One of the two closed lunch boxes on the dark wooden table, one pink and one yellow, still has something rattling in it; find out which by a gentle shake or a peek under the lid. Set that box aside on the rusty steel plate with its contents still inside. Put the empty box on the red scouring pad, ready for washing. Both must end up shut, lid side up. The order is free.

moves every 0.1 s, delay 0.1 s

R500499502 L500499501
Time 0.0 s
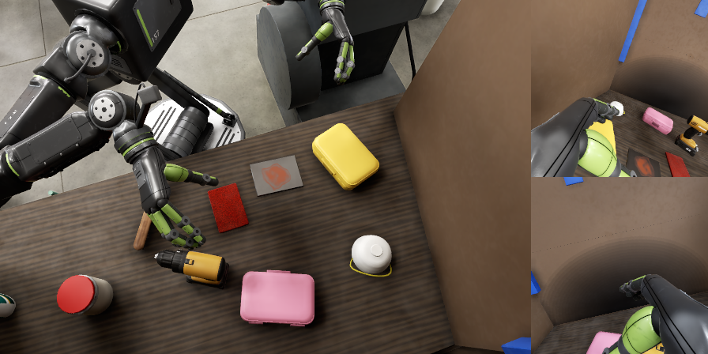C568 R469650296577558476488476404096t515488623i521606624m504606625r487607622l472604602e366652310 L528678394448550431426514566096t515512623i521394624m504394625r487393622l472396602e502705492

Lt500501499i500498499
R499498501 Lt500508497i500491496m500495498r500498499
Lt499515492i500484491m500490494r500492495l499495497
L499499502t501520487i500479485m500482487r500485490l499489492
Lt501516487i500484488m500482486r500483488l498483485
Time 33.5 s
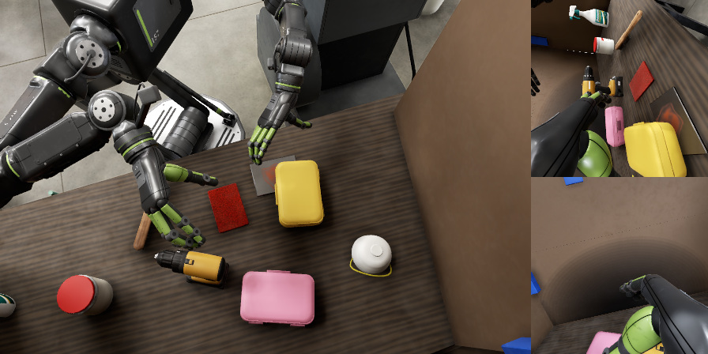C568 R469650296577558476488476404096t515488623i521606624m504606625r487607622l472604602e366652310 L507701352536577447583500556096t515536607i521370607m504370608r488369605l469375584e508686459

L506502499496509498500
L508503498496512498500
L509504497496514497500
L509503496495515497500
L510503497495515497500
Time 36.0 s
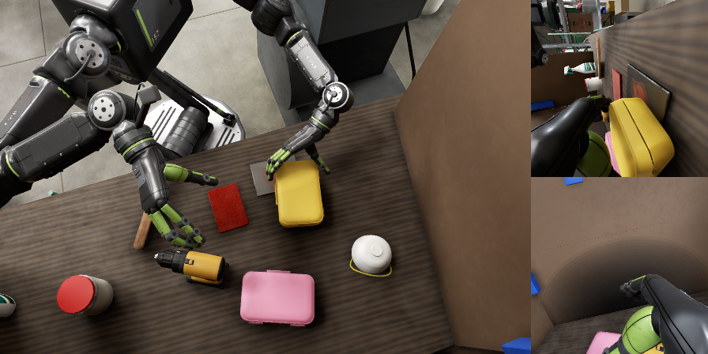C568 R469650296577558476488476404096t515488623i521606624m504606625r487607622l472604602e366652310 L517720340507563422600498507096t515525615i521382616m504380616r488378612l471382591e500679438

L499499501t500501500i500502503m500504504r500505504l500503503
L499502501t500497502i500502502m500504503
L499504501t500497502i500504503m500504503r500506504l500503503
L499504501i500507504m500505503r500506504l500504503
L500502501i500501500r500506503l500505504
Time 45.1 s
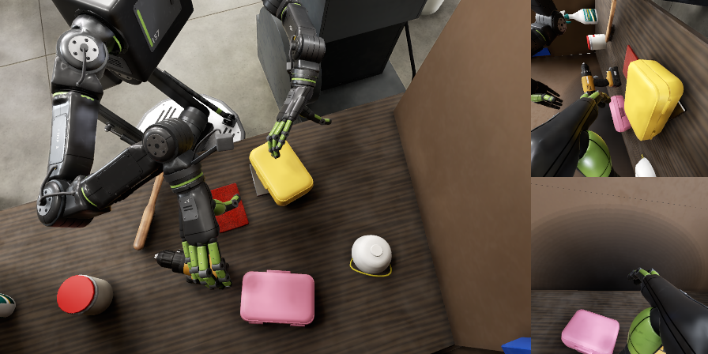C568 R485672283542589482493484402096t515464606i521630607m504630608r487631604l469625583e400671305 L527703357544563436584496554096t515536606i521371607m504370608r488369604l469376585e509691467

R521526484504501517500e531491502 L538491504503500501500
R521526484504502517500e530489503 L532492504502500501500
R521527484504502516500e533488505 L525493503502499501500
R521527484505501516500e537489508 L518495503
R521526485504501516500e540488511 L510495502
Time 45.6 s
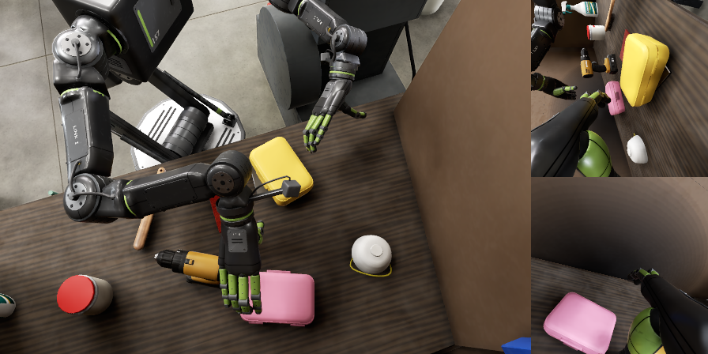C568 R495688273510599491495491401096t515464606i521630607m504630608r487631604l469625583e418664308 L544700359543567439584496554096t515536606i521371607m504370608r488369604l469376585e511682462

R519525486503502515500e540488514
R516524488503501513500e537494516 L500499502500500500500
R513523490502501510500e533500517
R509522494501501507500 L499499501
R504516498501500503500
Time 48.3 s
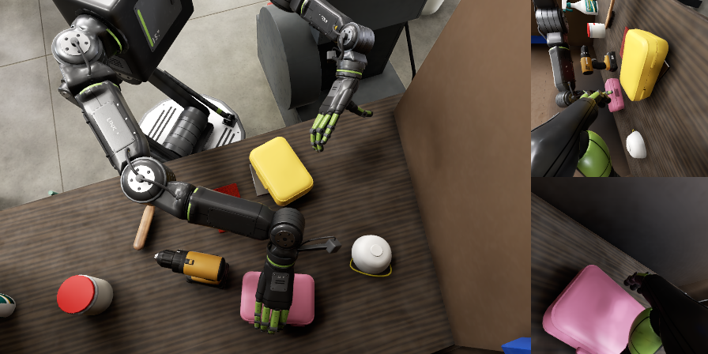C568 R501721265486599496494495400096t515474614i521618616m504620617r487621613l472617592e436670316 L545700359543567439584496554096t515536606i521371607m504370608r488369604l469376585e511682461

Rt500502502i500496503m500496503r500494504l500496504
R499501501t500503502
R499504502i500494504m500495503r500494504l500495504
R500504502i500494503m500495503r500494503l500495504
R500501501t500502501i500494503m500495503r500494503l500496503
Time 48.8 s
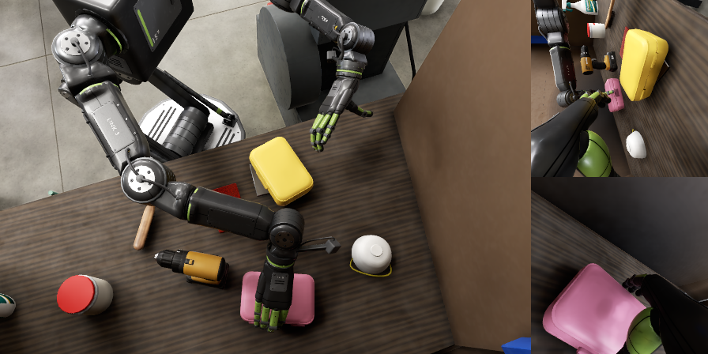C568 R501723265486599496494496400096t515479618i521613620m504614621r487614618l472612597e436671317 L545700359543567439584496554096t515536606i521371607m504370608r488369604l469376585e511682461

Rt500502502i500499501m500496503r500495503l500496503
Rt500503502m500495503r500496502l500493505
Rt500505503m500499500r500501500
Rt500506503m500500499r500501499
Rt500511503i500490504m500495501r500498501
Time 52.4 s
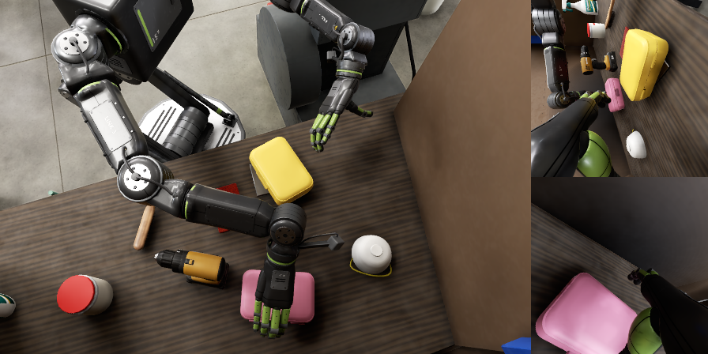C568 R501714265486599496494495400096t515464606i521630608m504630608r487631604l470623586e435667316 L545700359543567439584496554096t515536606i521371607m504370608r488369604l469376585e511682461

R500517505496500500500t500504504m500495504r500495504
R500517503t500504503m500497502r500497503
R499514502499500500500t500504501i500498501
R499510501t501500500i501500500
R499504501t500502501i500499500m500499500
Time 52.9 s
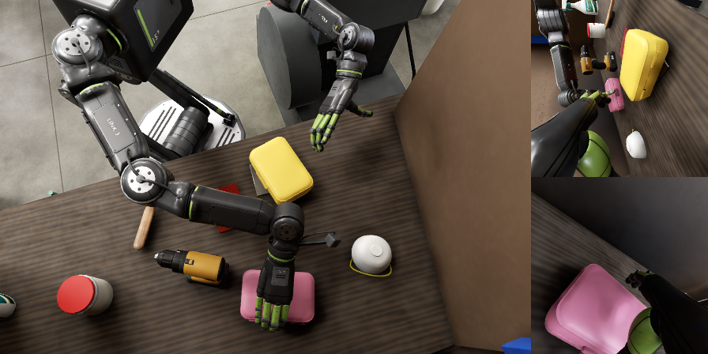C568 R502724266486599491495491401096t515470612i521622613m504624614r488624610l472617592e435672317 L545700359543567439584496554096t515536606i521371607m504370608r488369604l469376585e511682461

Rt500509505i500495502m500497501
Rt500517509i500491505m500494502
Rt500516508i500492504
Rt500492496i500501501m500498503r500495504l500494505
Rt500485492i500507497m500500503
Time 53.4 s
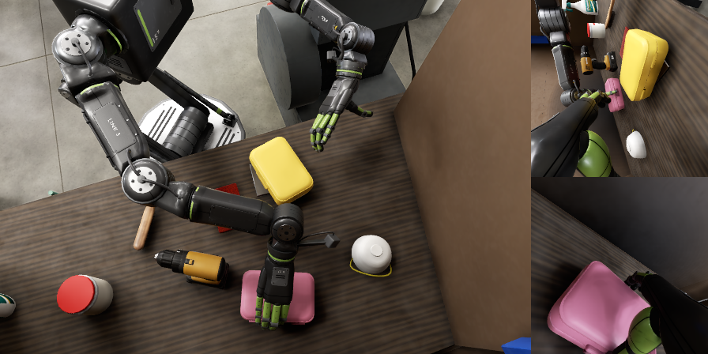C568 R502725267486599491495491401096t515482619i521616616m504618616r488623611l472615594e435672317 L545700359543567439584496554096t515536606i521371607m504370608r488369604l469376585e511682461

Rm500499503r500495504l500495504
Rm500496503r500494504l500491506
Rm500495503r500494504
Rm500495503r500494503
Rt500501501m500499500r500499501l500501499
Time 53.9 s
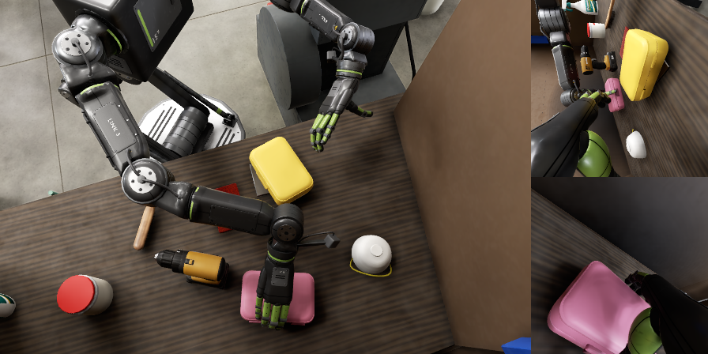C568 R502725266486599491495490401096t515469611i521622613m504614621r488614618l472602604e435672317 L545700359543567439584496554096t515536606i521371607m504370608r488369604l469376585e511682461

Rt500510506i500495503m500497500r500498500l500509494
Rt500519509i500490504m500495500r500498501
Rt501523509i500488505m500493501r500497501
Rt501517506r500497501
Rt501517504i500491504m500490503r500496501l499499501
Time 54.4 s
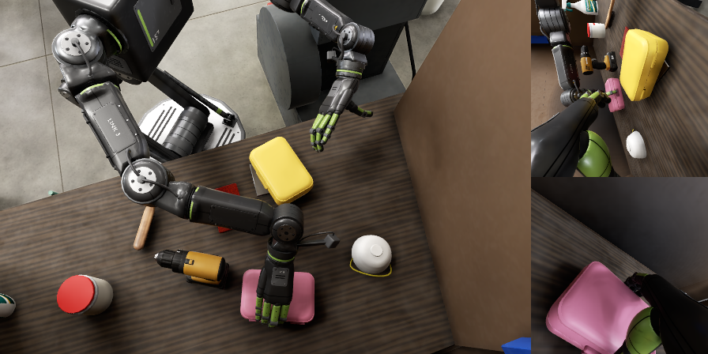C568 R502725267486599491495491401096t515485620i521613618m504612620r488612618l472609599e435672317 L545700359543567439584496554096t515536606i521371607m504370608r488369604l469376585e511682461

Rt500517504i500491504m500489504l499498502
Rt500519504i499489505m500487505r500497501l500497502
Rt500520504m500487504l500497502
Rt500522505i500488505m500486504l500497502
hold
Rt499522504
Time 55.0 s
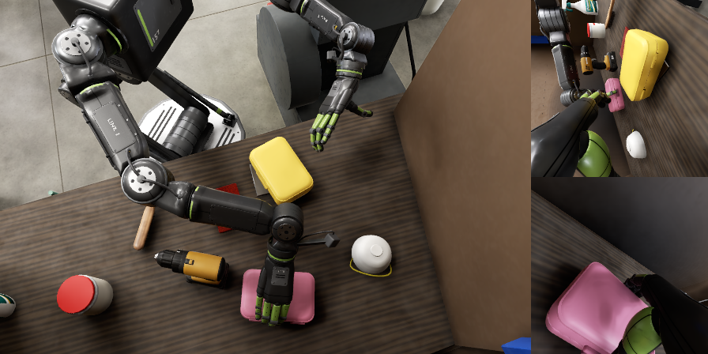C568 R502724267486599491495490401096t515485621i521612620m504611624r488611619l472604603e435672316 L545700359543567439584496554096t515536606i521371607m504370608r488369604l469376585e511682461

hold
hold
R499501501
Rr500496501
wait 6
R499499500
R499497500m501486502r501495502
R499495501
R499492501t497521503r500494502
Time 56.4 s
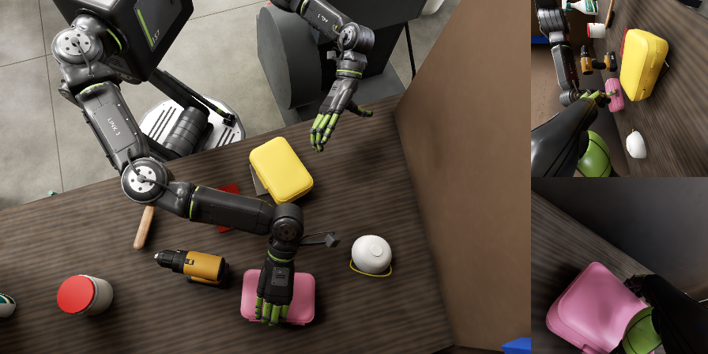C568 R502724266486599491495490401096t516485622i521612620m504612624r488611619l472604603e435671316 L545700359543567439584496554096t515536606i521371607m504370608r488369604l469376585e511682461

R499488502
R499486502
R500484502
R500485502t495521503r501493502
R500487502
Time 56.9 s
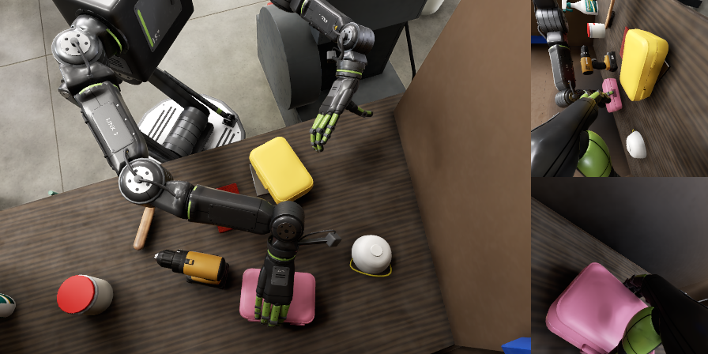C568 R502718266486599491495491401096t516485622i521612620m504612624r488611619l472604603e435669316 L545700359543567439584496554096t515536606i521371607m504370608r488369604l469376585e511682461

R499489501
R499492501
hold
hold
R505493505500496500500
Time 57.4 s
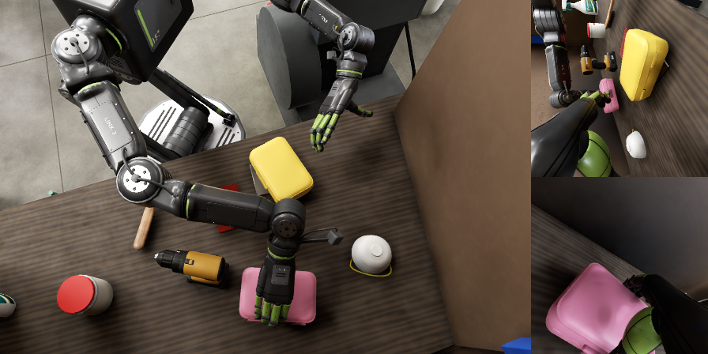C568 R502716266486599491495491401096t515485622i521612620m504612624r488611619l472604603e435668315 L545700359543567439584496554096t515536606i521371607m504370608r488369604l469376585e511682461

R511488508500492500500
R515486511499488500500
R517486512499485500500t496520503i499488504m501487502r500492503
R516488512500484500500
R514491513500483501500
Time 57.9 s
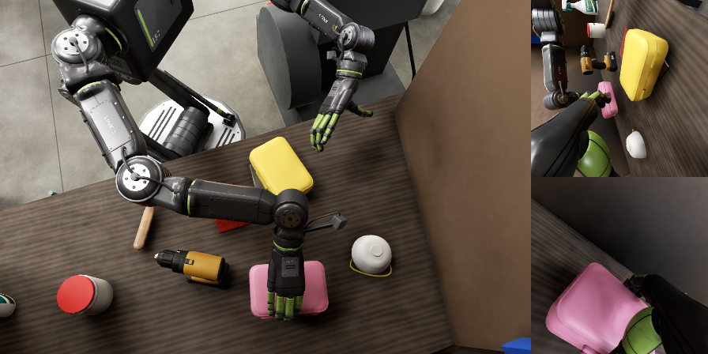C568 R509711271487599488515490402096t515485622i521612620m504612624r488611619l472604603e435666315 L545700359543567439584496554096t515536606i521371607m504370608r488369604l469376585e511682461

R512494512498484504500r500490503
R511495510497487508500
R508497507496492512500
R504498505495497514500
R502498503494499514500
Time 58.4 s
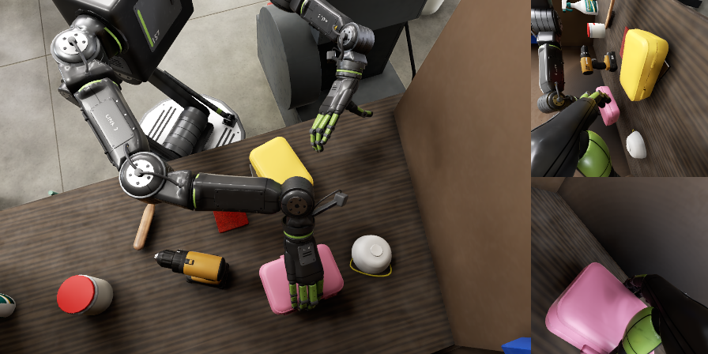C568 R515709275476595481538491408096t515485621i521612620m504611624r487610620l472604603e441664319 L545700359543567439584496554096t515536606i521371607m504370608r488369604l469376585e511682461

R502498503494500512500
R504499504497500507500
R506499504499500502500
R496496500t495520503i500489504m501488502r501489503
R486493497
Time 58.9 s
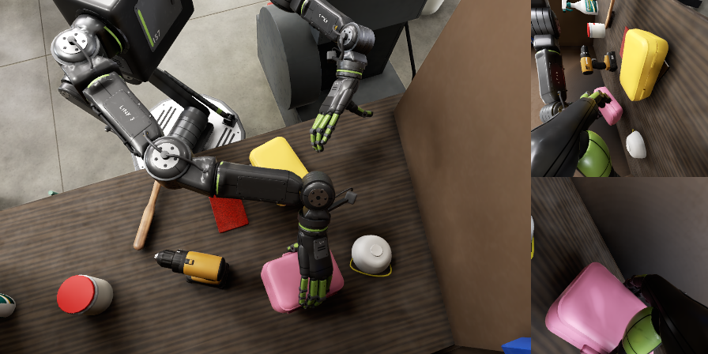C568 R516710275463589475540491409096t515485621i521612620m504611624r488610620l472604603e447663324 L545700359543567439584496554096t515536606i521371607m504370608r488369604l469376585e511682461

R490495498
R502498503500500499500
R506499505501500496500
R502498502503500492500
R498497500504500490500
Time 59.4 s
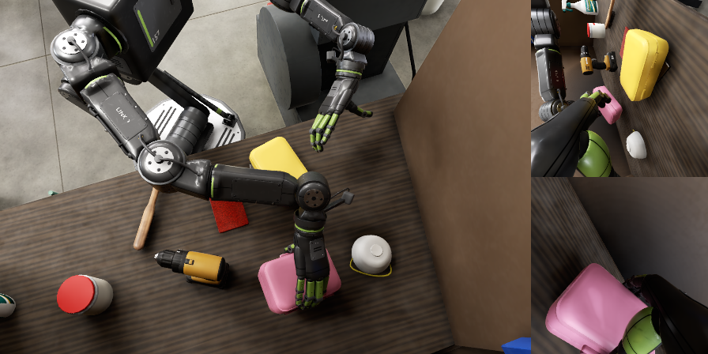C568 R515709275467591476540491409096t515485621i521612621m504611624r488610620l472604603e443664321 L545700359543567439584496554096t515536606i521371607m504370608r488369604l469376585e511682461

R497496500504500490500
R497496501504500491500
R498497501504500491500
R498497501504500490500
R498497501503500491500
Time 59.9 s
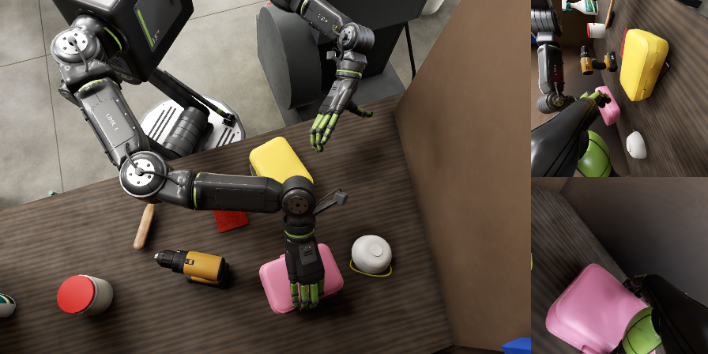C568 R515709275484597484538491408096t515485621i521612621m504611624r488610620l472604603e435665315 L545700359543567439584496554096t515536606i521371607m504370608r488369604l469376585e511682461

R498497501502500494500
hold
hold
hold
R499497501501500496500
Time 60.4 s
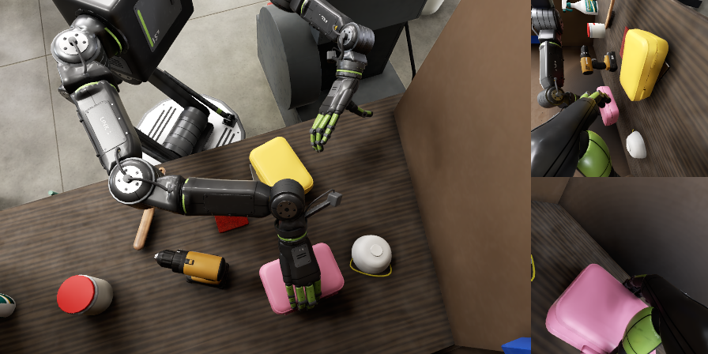C568 R514709275491599486537491408096t515485621i521612621m504611624r488610620l472604603e432665314 L545700359543567439584496554096t515536606i521371607m504370608r488369604l469376585e511682461

R498497501503500492500
R497497500504500490500
R498497500504500490500
R498497501503500490500
R498497501503500490500
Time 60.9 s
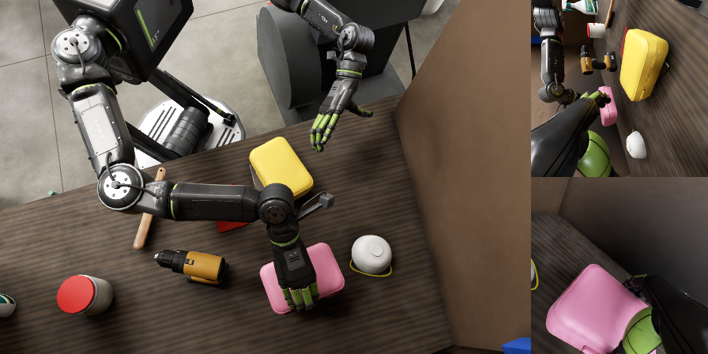C568 R514709275508599493536490407096t515485621i521612621m504611624r488610620l472604603e424667310 L545700359543567439584496554096t515536606i521371607m504370608r488369604l469376585e511682461

R498497501504500490500e487507496
R499497501504500491500
R503496502502500495500i499490503m501489501r500488504
R505495504 L498499501
R497497501500500499500 L490499500501500500500
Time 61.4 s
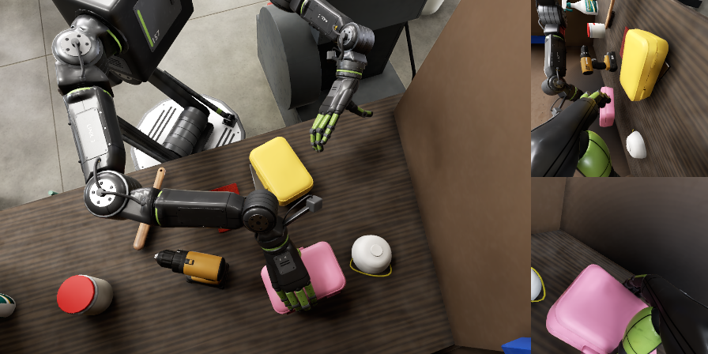C568 R515709275519598498535491407096t514485621i521612621m504611624r488611620l472604603e421669309 L545700359543567439584496554096t515536606i521371607m504370608r488369604l469376585e511682461

R486501496t497521503r500486504 L479500498502500501500
R491500497 L465500494503501502500
R503496503500500500500 L455501492504501502500
R506495505498500504500 L452501492505501502500
R503496503496500508500 L451502492505501503500
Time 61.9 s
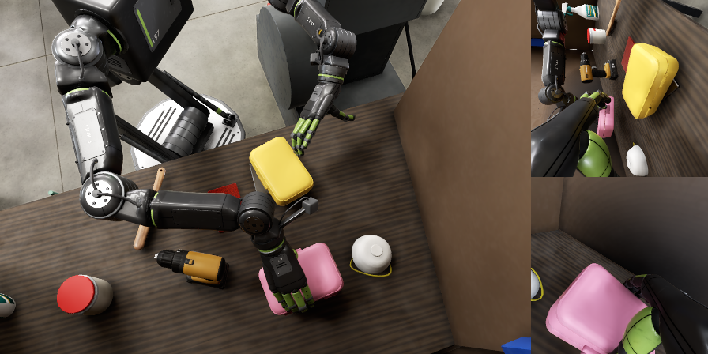C568 R514709275519598498535491407096t514485621i521612620m504611624r487610621l472604603e420669309 L528701355540571443584495553096t515536606i521371607m504370608r488369604l469376585e510684461

R501497502496500509500 L451501491505501503500
R501498502496500510500 L454501492505501503500
R501497502496500509500 L463504494504501502500
R501497503496500509500 L472508496503501501500
R501497502496500510500 L484511498
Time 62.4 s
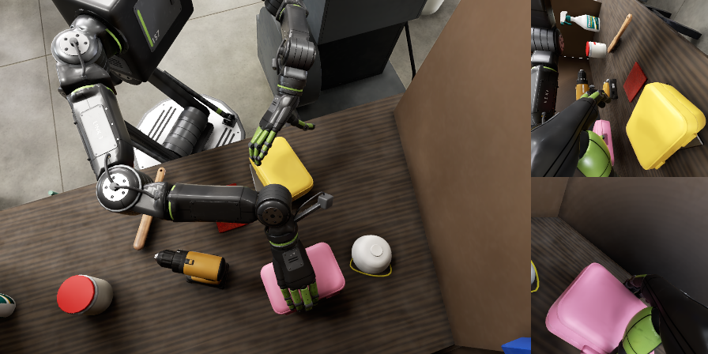C568 R514709275501600490536491407096t515485621i521612620m504611624r487610621l472604603e428667312 L505703351536578449585494552096t515536606i521371607m504370608r488369604l469376585e507685456

R501497502496500509500 L493510500500500501500
R500498502497500505500 L498507501
hold
R499497501
hold
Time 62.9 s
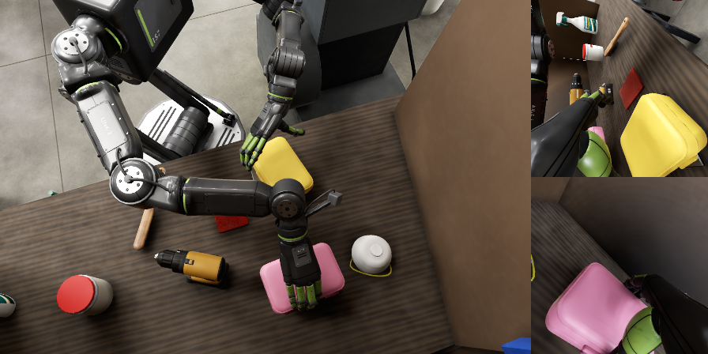C568 R514709275491599486537490408096t515485621i520612620m504611624r487610621l472604603e432666314 L502708350536579450585494552096t515536606i521371607m504370608r488369604l469376585e507687456

R500497502500500500500 L500499501t500496504i500505505m500505505r500505505l501503504
R500497502 L502505498t500496505
L505511495t500496504
L506518493t500498500i501500500m500501500
L506521492t500495503i500502502m500502501
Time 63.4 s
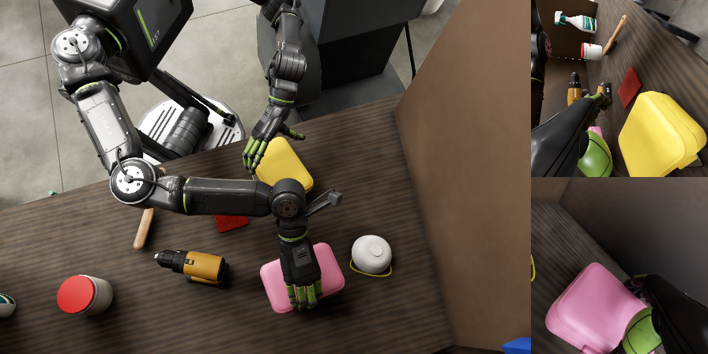C568 R515709275491599486537490408096t515485621i520612620m504611624r487610621l472604603e433666314 L504711348535579450586494551096t515532611i521375611m504374613r488374609l471379589e505689454

L504521495t500500499i500501501
L502519499t500497502i500504502m500502501
L501515501t500502500i500500499m500499500
L500510501t500501500
L499505501i500498499
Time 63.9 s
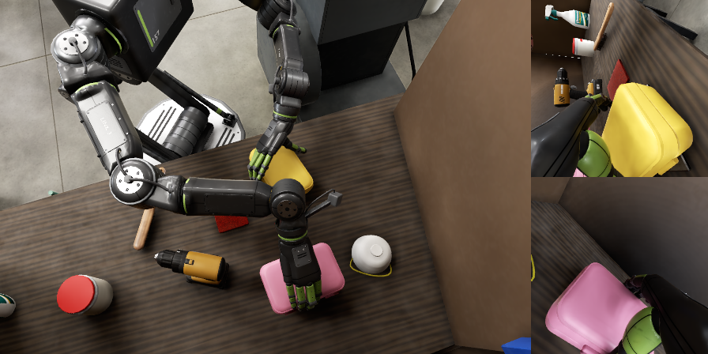C568 R515709275491599486537490408096t515485621i520612620m504611624r487610621l472604603e433666314 L505723346535579450586494552096t515530612i521377612m504375613r488374609l471379589e503693453

hold
hold
hold
Lt500496503i500504504m500506504r500505504l501505505
hold
Rt495521503i500490503r501486504 Li500505504m500506504r500505504l501505505
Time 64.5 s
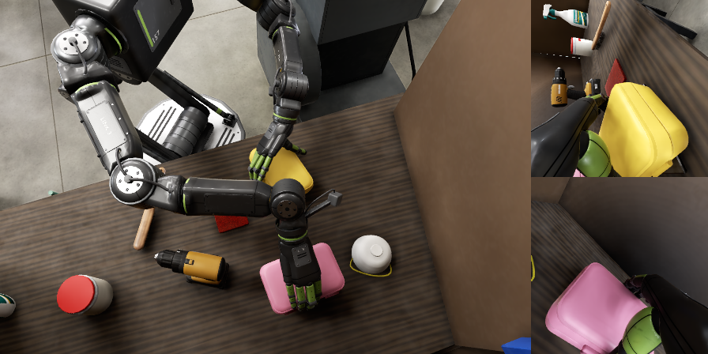C568 R515709275491599486537490408096t515485621i520612620m504611624r487610621l472604603e433666314 L505723346535579450586494551096t515528614i521379615m504379616r488378612l471383593e503693453

Lt500498501i500507504m500505503r500505504l500505504
Lt500498501i500507504m500505503r500505504l500505504
Lt500498501i500502501m500504503r500506504l500505504
Lt500496502i500499499m500504503r500506504l500505504
Lt500496503m500504503r500506503
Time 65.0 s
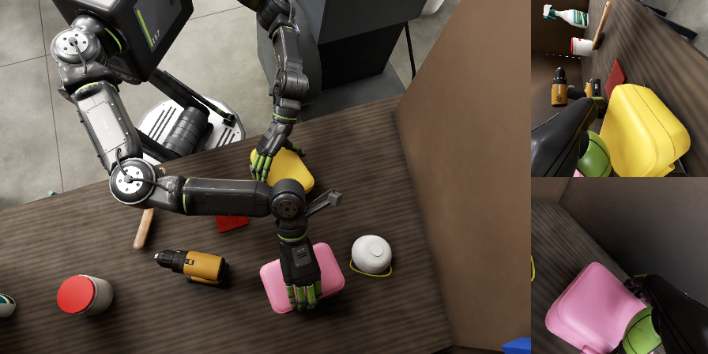C568 R515709275491599486537490408096t515485621i521612620m504611624r487610621l472604603e433666314 L505723346535579450586494551096t515523617i521384617m504386622r488387619l472392600e503693453

Lt500496503m500505503r500506503l500507504
Lt500496503i500499500m500500499r499506502l500506504
Lt500498501m500501500r499501500l500502501
Lt501491503i500504502m500505501l500496498
Lt501482505i500510504m500509503
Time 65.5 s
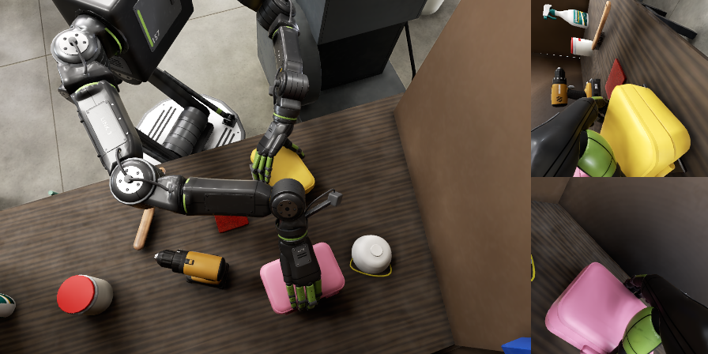C568 R515709275491599486537490408096t515485621i521612620m504611624r487610621l472604603e433666314 L505723346535579450586494551096t515519619i521383618m504388622r487392620l472396602e503693453

Lt501475505i500513504m500511502
Lm500513502
Lt501477504i500513504m500516503r500502501l500502501
Li500513505m500517503
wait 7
Lt500480503i499514505m501518503
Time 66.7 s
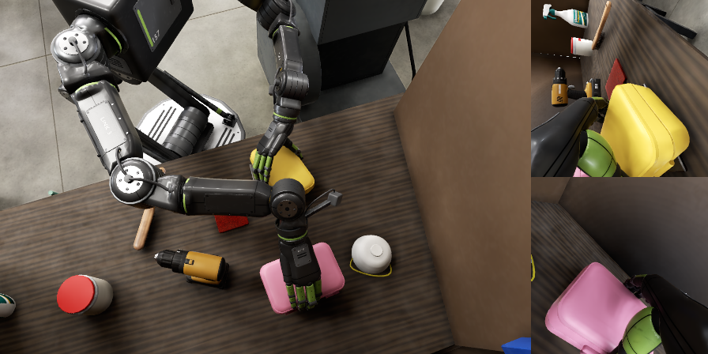C568 R515709275491599486537490408096t515485621i521612620m504611624r487610621l472604603e433666314 L505723346536579450585494552096t515513622i521385618m504387623r487393621l472396602e503693453

hold
hold
Li500516505m501519503
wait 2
L499499501
L499497501t499482502i500517505m501520503
L499494501
L499491501
L499487502
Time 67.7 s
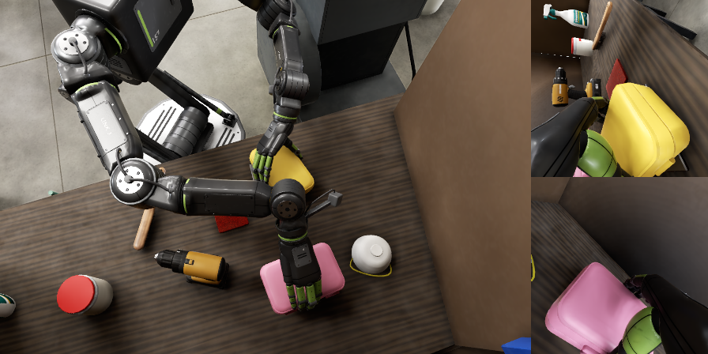C568 R515709275491599486537490408096t515485621i521612620m504611624r487610621l472604603e433666314 L505721346535579450586494551096t517512622i521385618m504387623r487393621l472396602e503692453

L499486502
L499486501t496484502i499518506
Rt494521502i501490503m500490501r501485503 L499488501
L499492502
Lt495484502m501521503
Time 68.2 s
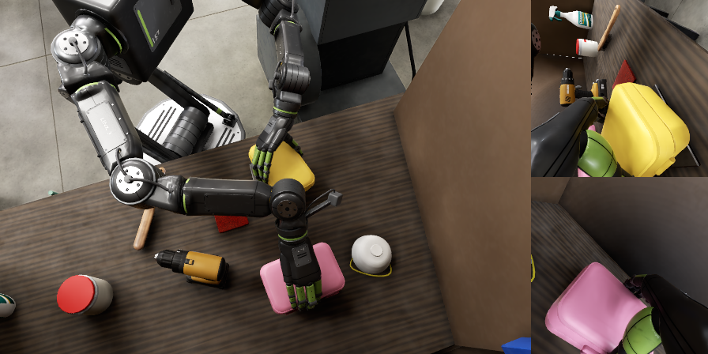C568 R515709275491599486537490408096t515485622i521612620m504612623r488610621l472604603e433666314 L505716346535579450586494551096t517512622i521385618m504387623r487393621l472396602e504689453

hold
hold
L493497497
L486495492t494484502m501520503
L478493487e497491487
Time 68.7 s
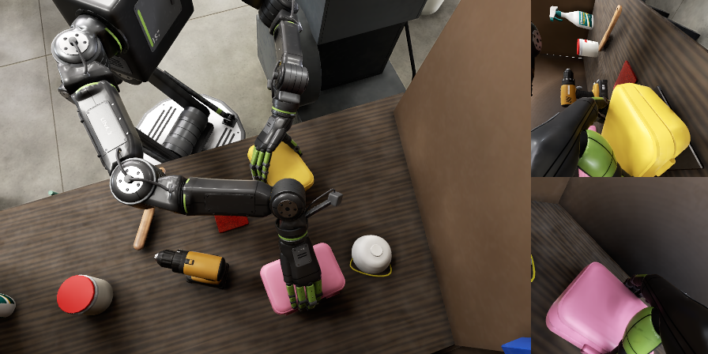C568 R515709275491599486537490408096t515486622i521612620m504612623r488611620l472604603e433666314 L501715343535579450585494552096t516513622i521386619m504387623r487393621l472396602e503689451

L472493484e500483485
L468494482e499479481
L465495480e496478479
L465496479e493476476
L465498479e491475476
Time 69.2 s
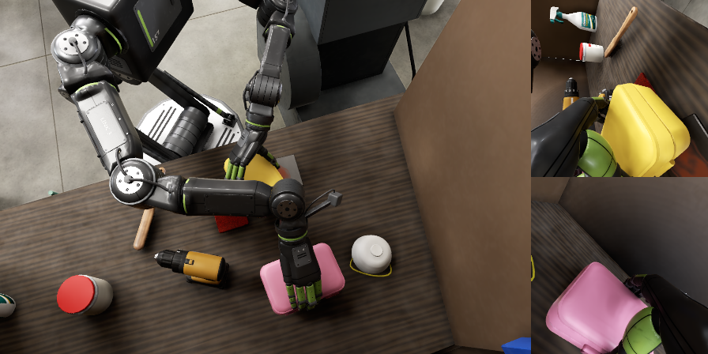C568 R515709275491599486537490408096t515486622i521612620m504612623r488611620l472604603e433666314 L483713332536579450585494552096t515513622i521386619m504387623r487393621l472396602e502678441

L466498480e487480474
L467500481e483491476
L472505484
L478510488
L486514494
